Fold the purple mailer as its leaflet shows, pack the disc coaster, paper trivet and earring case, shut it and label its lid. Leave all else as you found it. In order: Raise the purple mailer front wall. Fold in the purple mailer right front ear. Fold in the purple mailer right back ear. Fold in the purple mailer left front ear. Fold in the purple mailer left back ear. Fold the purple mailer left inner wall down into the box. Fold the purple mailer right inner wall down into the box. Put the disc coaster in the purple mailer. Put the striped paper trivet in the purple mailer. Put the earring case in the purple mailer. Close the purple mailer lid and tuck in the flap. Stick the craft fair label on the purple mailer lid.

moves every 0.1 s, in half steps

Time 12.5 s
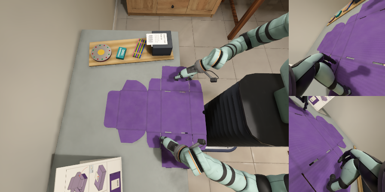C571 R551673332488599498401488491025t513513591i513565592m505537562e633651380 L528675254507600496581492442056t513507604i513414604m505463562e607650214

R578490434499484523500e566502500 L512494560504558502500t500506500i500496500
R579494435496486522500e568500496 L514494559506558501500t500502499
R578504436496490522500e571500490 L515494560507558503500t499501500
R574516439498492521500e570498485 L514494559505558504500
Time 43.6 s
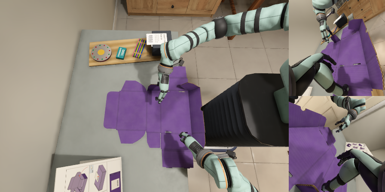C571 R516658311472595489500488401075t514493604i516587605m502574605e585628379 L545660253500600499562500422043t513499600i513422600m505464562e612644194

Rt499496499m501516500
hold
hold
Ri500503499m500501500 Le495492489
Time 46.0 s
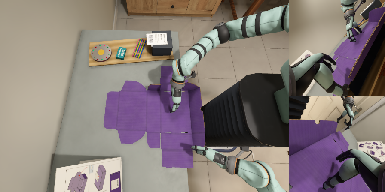C571 R536675303489599500497500400069t513500606i518579606m503583605e591634377 L560668246464593513588538470043t513499600i513422600m505464562e638631172

R510536498502500496500t500500499i500501500m500499500 L499536552513462540500
R501528502t500515501i500490500m500494500 L479516551507478527500
R501520502t501533499i499478500m500489500 L467486526e482528537
R501518502t501532498m500489499 L456474511499498498500e446512503
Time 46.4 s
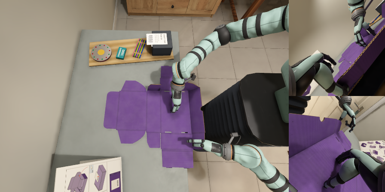C571 R537679303489599500497499400063t512502606i517578606m503577605e592635375 L555670254449585510584552483043t513499600i513422600m505464562e649646192

Rt502527498i500482500 L451476510499500491500
Rt503514498i501491500m501500500 L450480520496500483500
Rt503502499i501497500m500504501 L456482531494500477500
Rt503494500i501501500m500506501 L464484540495500472500
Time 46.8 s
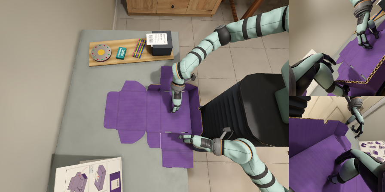C571 R537678302489599499497499400043t511517605i517572606m504573605e592636375 L545666259462592507590539482044t513499600i513422600m505464562e633649196

Rt502490500i501503500m500505500 L473490545494500467500t500499499
Rt502488501i501504500m500504500 L482496547493500466500t500499499
Rt502487501i501505500m500503500 L490500546493500466500e443512572
Rt502486500i501506500 L499506547494500467500e455510568
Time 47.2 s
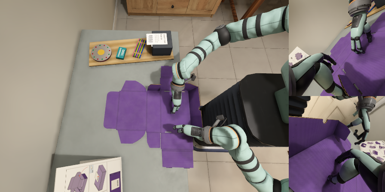C571 R537678302489599500497499400046t511516605i517571606m504578606e592636375 L543666268486599503597514481043t511499599i513422600m505464562e619653210

Rt502485500i501507500m500502500 L504510548495500472500e468508566
Rt502485500 L511512544496500481500t502500500e478502545
Rt502488500 L516514537496500488500e484498519
Ri500507499 L521514530e496500508
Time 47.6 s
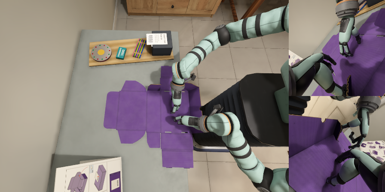C571 R537678303489599499497499400053t511511605i517572606m504580605e592636375 L546670277499600500598501480043t512498599i513422600m505464562e614653220

L522512521e509504506
Rt502489499 L516508513502500499500t502501500e509504503
Lt502501501
hold
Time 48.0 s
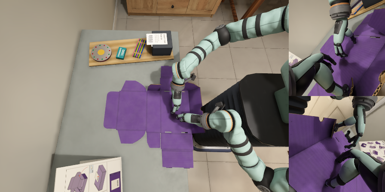C571 R537679303489599499497499400059t511505605i517574606m504580605e592636375 L549671280500600500598500480044t513499600i513422600m505464562e615654221

hold
hold
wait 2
L496500498
hold
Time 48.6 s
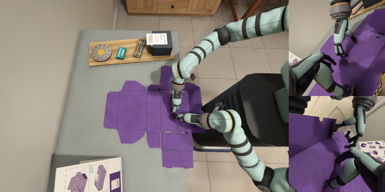C571 R537679303489599499497499400059t511505605i517574606m504580605e592636375 L549671280500600500598500480044t514499600i513422600m505464562e615654220

Lt500500499
Lt499500499
hold
hold
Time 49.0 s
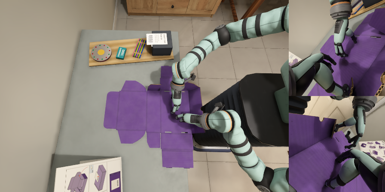C571 R537679303489599499497499400059t511505605i517574606m504580605e592636375 L549671280500600500598500480043t513499599i513422600m505464562e615654220

hold
L480484499500506500500
L462470497500512500500t500498499i500503497
L459464490501522502500t500492492i500509491
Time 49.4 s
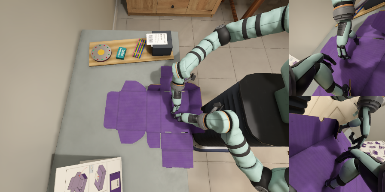C571 R537679303489599499497499400059t511504605i517573606m504580605e592636375 L545668279500600500597500476042t513498599i513423600m505464562e611652220

L462460480502532506500t500490494i500508495
L466462468501542509500t500491499i500507500m500500499
L463472457502550510500t501484497i502515497m500500497
L455488453502552513500t500500497i500501497m500500501
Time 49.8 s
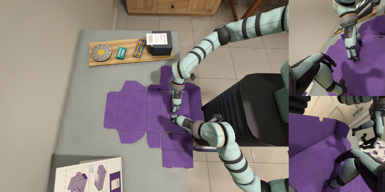C571 R537679303489599499497499400060t511504605i517574606m504580605e592636375 L537661273494600502585506447024t513486594i513436595m505464561e602646207

L449504451499552516500i500497496m500500501
L445510448499552516500t500505498i499495499
L443512447499552516500
L443512450499552516500e477462470
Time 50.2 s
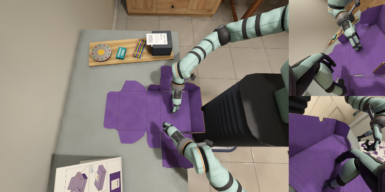C571 R537679303489599499497499400060t511504605i517573606m504580605e592636376 L524662262484599505555513418026t513488591i513434592m505464562e597635194

L444516451499550516500e473470489
L446528457496550515500e469480507
L448544468493552515500
L451560478492552513500
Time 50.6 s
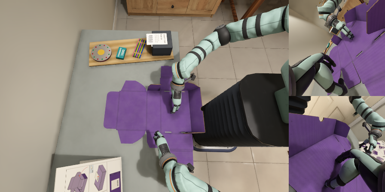C571 R537679303489599499497499400060t511504605i517573606m504580605e592636375 L512669253476596511518515403026t513487590i513435592m505464562e589631195

L459566487492548513500
L477544494494530509500
hold
hold
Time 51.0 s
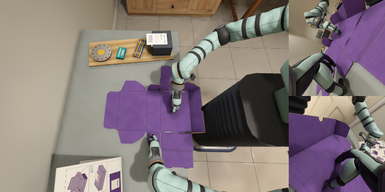C571 R537679303490599499498499400060t512504605i517573606m504580605e592636375 L506679252473595514494513401026t513487590i513435592m505464562e582629204

hold
hold
L500500500
L501500502
L501500502
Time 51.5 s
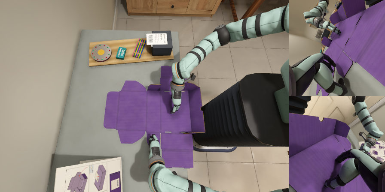C571 R537679303490599499497499400060t511504605i517573606m504580605e592636375 L506679252473595513494512401026t513487590i513435592m505464562e583629204

hold
hold
L501506504
L500514507
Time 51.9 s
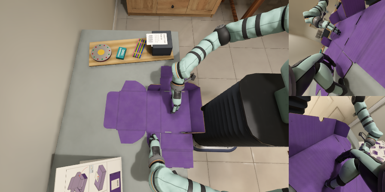C571 R537679303489599499497499400060t511504605i517573606m504580605e592636375 L507680252473595513494512401026t513487590i513435592m505464562e583630204

L500516507
L500514507
L501508509
L501504512
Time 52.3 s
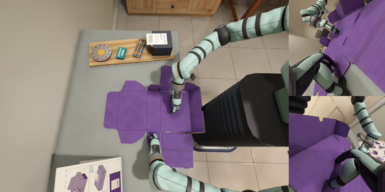C571 R537679303489599499497499400060t511504605i517573606m504580605e592636375 L507682254473595513494512401026t512487590i513435592m505464562e583630206

L500502514
L500500514
L499492513t501499500
L499478513t501497500
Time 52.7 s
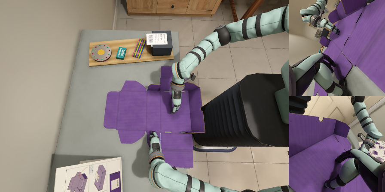C571 R537679302490599499497498400061t511503605i517572606m504580605e592636375 L507681255473595512494511401028t513490592i513435592m505464562e582630206

L499464516t501496499
L501458519
L501456526t501494498
L501456533
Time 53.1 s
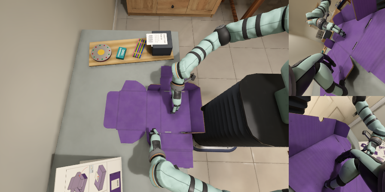C571 R537679303490599499497498400061t511502605i517572606m504580605e592636376 L507672258472595512494511401029t513490592i513435592m505464562e582628204

Rm500501500 L501462540t501493497
L501468548t502493497
L502478555
L501490558t503497499
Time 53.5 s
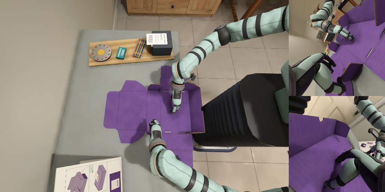C571 R537679303489599499497498400061t511503605i517573606m504580605e592636375 L507665267472595512494511401022t512483589i513435592m505464562e579626206

L503500557t504500500
L502506555t504502501
L501516550t504503502
L502522545t502503502
